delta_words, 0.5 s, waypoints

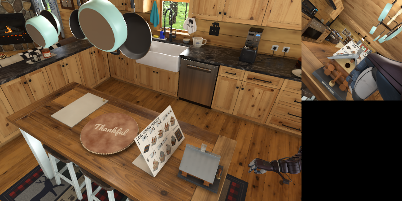R 549 955 652, -49 86 15, -82 -52 26, 0, tips 18 37 67, 15 41 104, 5 37 63, -8 34 55, -19 32 51. Base. Camera 2043, -1 58 82, 100 1 0

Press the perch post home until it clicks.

done
